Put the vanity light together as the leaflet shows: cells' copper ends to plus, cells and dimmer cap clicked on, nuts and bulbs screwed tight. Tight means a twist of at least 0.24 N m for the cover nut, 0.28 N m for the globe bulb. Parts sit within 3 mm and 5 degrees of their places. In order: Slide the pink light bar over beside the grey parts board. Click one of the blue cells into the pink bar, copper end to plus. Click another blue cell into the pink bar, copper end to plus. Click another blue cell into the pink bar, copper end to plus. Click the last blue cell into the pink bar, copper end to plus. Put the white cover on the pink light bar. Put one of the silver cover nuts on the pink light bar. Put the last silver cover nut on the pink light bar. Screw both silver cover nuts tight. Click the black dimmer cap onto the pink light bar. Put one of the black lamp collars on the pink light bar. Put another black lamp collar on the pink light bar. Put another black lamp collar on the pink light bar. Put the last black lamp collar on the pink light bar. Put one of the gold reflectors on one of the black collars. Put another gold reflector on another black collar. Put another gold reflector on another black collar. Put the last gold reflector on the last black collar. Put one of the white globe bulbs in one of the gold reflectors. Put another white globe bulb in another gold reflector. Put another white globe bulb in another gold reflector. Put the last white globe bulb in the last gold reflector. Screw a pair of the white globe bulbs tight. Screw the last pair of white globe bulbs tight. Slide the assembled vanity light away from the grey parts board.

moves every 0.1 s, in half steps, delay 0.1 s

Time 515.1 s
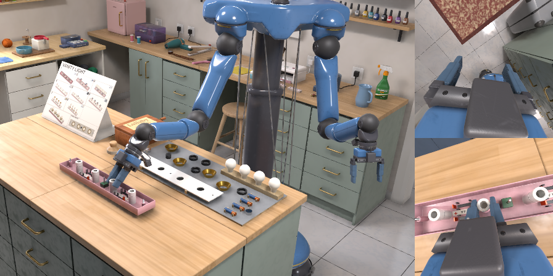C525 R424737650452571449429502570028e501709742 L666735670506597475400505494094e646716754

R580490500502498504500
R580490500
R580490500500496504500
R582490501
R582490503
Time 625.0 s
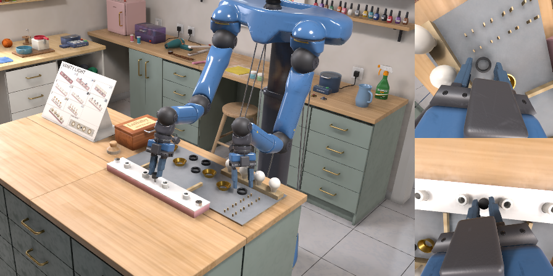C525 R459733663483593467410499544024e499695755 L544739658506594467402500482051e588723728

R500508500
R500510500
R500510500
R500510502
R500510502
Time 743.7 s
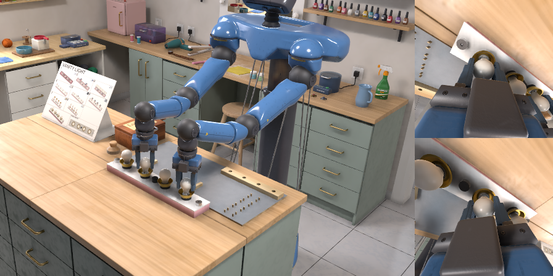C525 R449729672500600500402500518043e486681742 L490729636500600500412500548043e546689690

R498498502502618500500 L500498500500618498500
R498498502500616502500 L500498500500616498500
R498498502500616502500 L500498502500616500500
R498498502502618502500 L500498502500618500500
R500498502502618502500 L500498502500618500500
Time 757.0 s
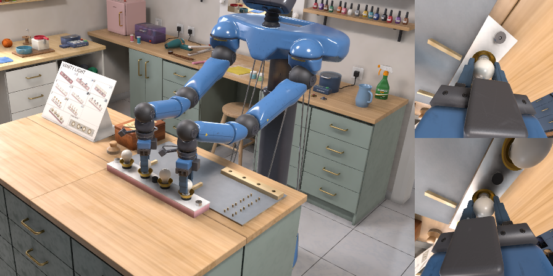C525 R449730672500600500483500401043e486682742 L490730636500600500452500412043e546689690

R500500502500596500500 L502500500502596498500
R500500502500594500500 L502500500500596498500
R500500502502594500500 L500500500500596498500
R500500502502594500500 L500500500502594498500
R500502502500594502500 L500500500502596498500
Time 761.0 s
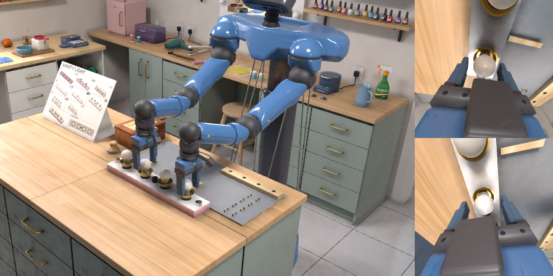C525 R449724672499600499563502578089e486682742 L495730632500600500566500575068e549690688

R528468503486442515500 L555500455497500506460
R534482504486432519500 L559506458495500510500
R536494506490428521500 L556518466492500515463
R536502506494426521500 L549530475490500521500
R534508504498426522500 L534540485492500519500
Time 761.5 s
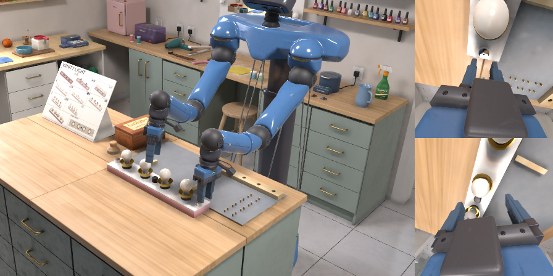C525 R458719673487598483502518598094e494701747 L509734621488599494565512575028e561702685

R534512504502426522500 L517544496495500514500
R536518506506428523500 L504538502497500508500
R534526506510428523500 L500526504
R532542505510434523500 L498512502
R526564505508446521500 L498506500498500500500
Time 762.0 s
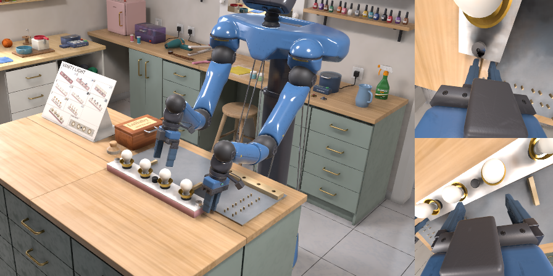C525 R467726674479595476437506577094e502712752 L511743621481598492564518574024e566710688

R518574502505464515500 L500502500
R506566501
R502550502
R500530502500500500500
R500514500
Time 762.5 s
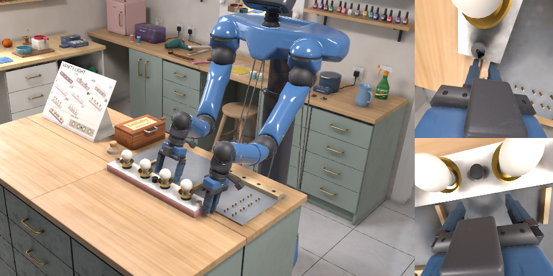C525 R470741675477594475425499566094e506720758 L511743621481598491564519574024e566710689

R500508500
hold
hold
hold
R496498496 L496500504
R493498493498500500500 L491498507
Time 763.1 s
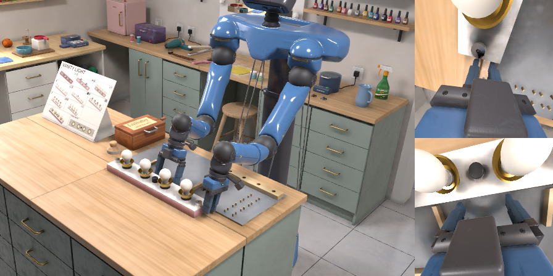C525 R469743674477594475425499566094e506720758 L511743621481598491564519574024e566710689

R488498497 L487498509
R484498502 L481498508498500502500
R477498506 L475500511
R467500509498500502500 L464500514498502504500
R459502512 L454500515497500506500
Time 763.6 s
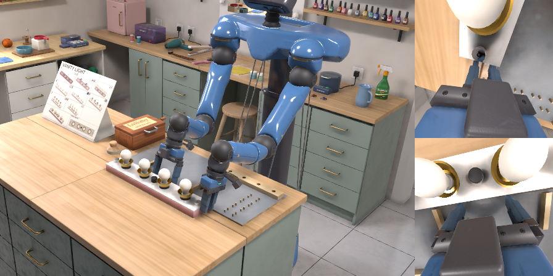C525 R466742674477594474425500566094e504719759 L508743623480598490564521574024e564710690

R452500513496500502500 L448500519495500506500
R446500516 L441500524495502506500
R440500518496502504500 L435498523493502507500
R436500517 L431498525493500509500
R432500519496500504500 L429498527493500509500
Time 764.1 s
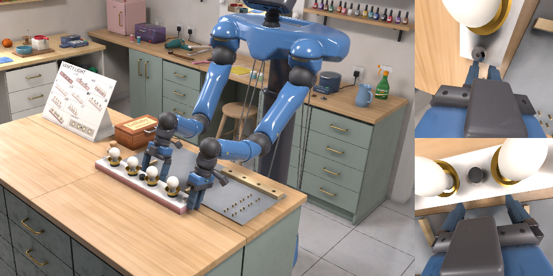C525 R452743679475593472425500566094e497720762 L494743627476596484563528573024e558709694

R431500521496500504500 L429498527493502507500
R433502521496502504500 L427498527493502507500
R433500521496502504500 L427498527493502509500
R432498519 L429498527493500509500
R432500519498502504500 L429498527493500507500
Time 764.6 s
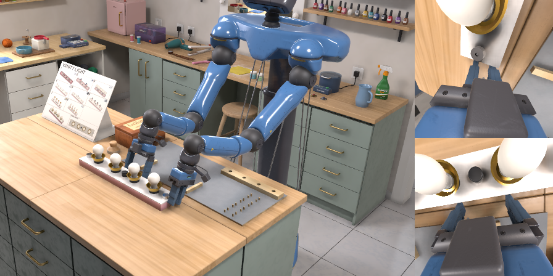C525 R434743684473591469425500566094e490719765 L476743632470593477560537571024e550706698

R434500519496502504500 L429498527493502507500
R433500521496500504500 L429498527493502509500
R436500519496500504500 L429498525493502509500
R440500516496502504500 L433498523493502509500
R445498510496502504500 L440498520493502507500
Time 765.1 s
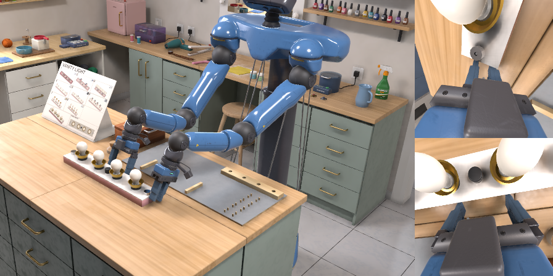C525 R416743690470589466425500566094e482716768 L458743638464589471558545568024e543700702

R449498503495502506500 L448496515493502507500
R452500493493502507500 L459496510495502508500
R452500479489504509500 L479490506
R453500469487506513500 L504480502500502500500
R456498457484506514500 L528470505502500496500
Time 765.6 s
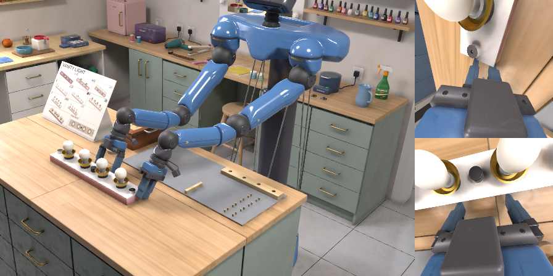C525 R403743688465585461426500567094e477712767 L449742640460586468556551566024e539696703

R459498449482506514500 L543464509507500495500
R461498448484504514500 L549462515507500493500
R465500452486504515500 L550462521507500493500
R468500460487504513500 L552464525507500493500
R471500469489502511500 L551466529507500493500
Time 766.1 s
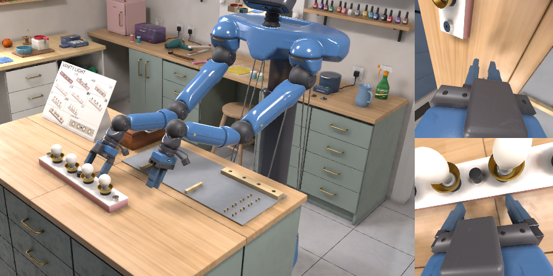C525 R393743676452574452429500570094e474704763 L461731644464589472558545568024e545705705

R477500473491502507500 L551468531505500492500
R482500480493502505500 L547472529505500494500
R488500485495502506500 L536482522
R491500489 L524490517502500496500
R495502493 L513496509
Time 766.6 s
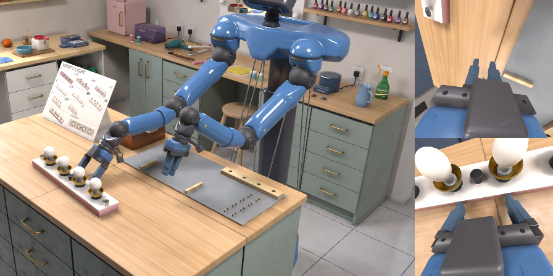C525 R388743671447567448430500572094e473699760 L473724652468591475560540569024e548711707

L504500502
hold
hold
R496500496
hold
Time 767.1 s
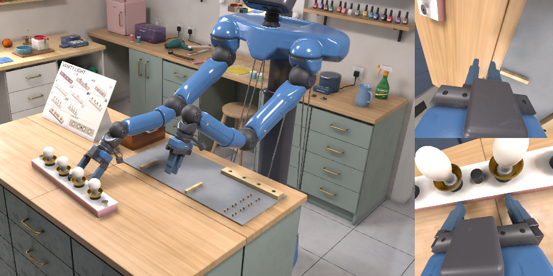C525 R388743671447567448430500572094e472698760 L475723653469592475561539569024e548711707

L498502498
hold
hold
L498502498
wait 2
R505496507 L498502498500500500540
R516490518502500498500 L498502498500500500540
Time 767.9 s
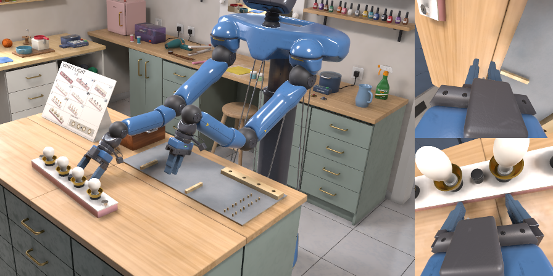C525 R388743671447567448430500572094e473700760 L475723652469592475561539569024e548711707

R533484532507500493500 L500500500500500500540
R546472543511500489500 L502498502500500500540
R553464552514500485500 L502498502500500500540
R555458554516500484500 L502498502500500500539
R553456554518500484500 L500498500
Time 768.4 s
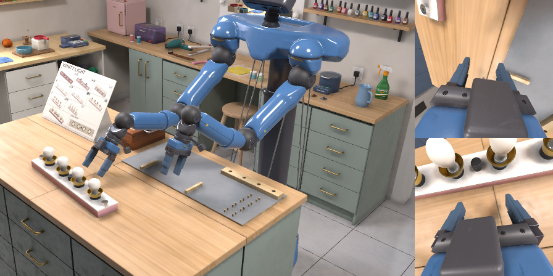C525 R399736681453576454430501572094e478711766 L474724652469592475561539569069e548711707

R551454550518498484500
R548454545514500485500
R542456541511500487500
R533464532
R522474520504500496500
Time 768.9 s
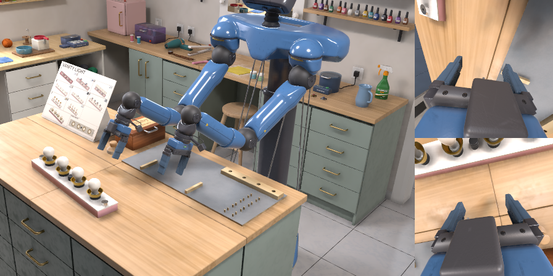C525 R411723693463586464430500572094e479712766 L474724652469592475561539569094e548711707

R513488511
hold
hold
hold
hold
